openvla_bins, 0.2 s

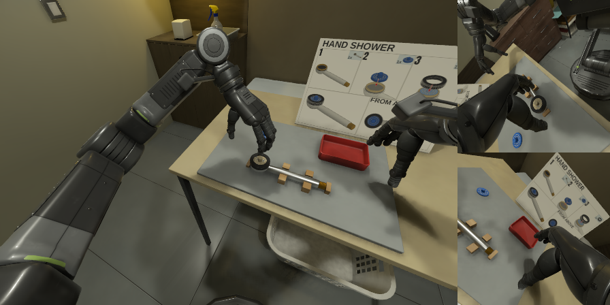R 334 14 374, 4 70 71, 24 -70 67, 96, tips 15 -12 123, 21 106 124, 4 106 125, -13 107 122, -28 104 102. L 46 -27 452, 4 70 71, -77 -43 47, 82, tips 15 2 125, 21 -95 125, 4 -95 125, -12 -96 122, -28 -97 106. Base. Camera 430, -4 -70 -71

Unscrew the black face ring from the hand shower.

128 128 128 128 128 128 255 128 128 128 128 128 128 128 128 128 128 128 128 128 128 128 144 139 139 130 171 171 217 128 128 128 128 128 128 128 128 128 128 128 128 128 128 128 128 128 128
